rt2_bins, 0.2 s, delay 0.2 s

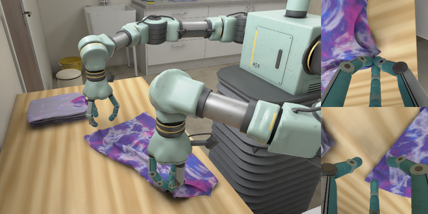R 656 -142 49, 3 -2 -100, -33 94 -2, 53, tips 0 -35 146, 30 17 146, -30 17 147. L 557 237 65, 0 1 -100, -19 98 0, 0, tips 0 6 148, 8 -7 147, -7 -1 146. Base. Camera 731 632 509, -31 -82 -49, -93 36 0

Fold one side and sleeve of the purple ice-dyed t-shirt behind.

0 127 127 128 128 129 126 158 128 128 128 128 128 128 128 128 128 128 128 128 128 128 128 211 128 128 128 128 128 128 128 128 128 128 128 128
